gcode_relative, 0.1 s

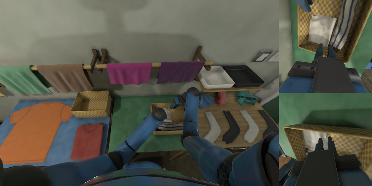R 553 -305 853, 7 37 -93, 17 -92 -35, 19. L 443 -171 896, 33 -21 -92, -94 1 -34, 20. Base. Head -3 52. Camera 106 -4 1624, 62 -3 -78, -5 -100 0

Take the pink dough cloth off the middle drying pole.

T1 G91 G1 X-1.0 Y-0.9 Z3.4 A-0.6 B-1.0 C0.7 S18.9
